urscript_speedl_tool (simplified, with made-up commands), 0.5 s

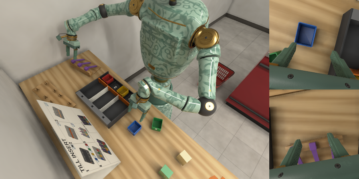R -436 706 841, -21 92 -32, -83 0 55, 60. L 19 756 405, -23 94 -24, -73 0 68, 80. Base. Camera 857, 1 79 61, 100 -2 0

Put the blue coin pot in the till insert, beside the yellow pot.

right: speedl(in_tool([0.000, 0.000, 0.000, 0.00, 0.00, 0.00]), a=5)
right: rq_move(115)
left: speedl(in_tool([0.022, -0.044, 0.039, 0.00, 0.01, 0.00]), a=5)
left: rq_move(69)
set_base([0.000, 0.000, 0.000])
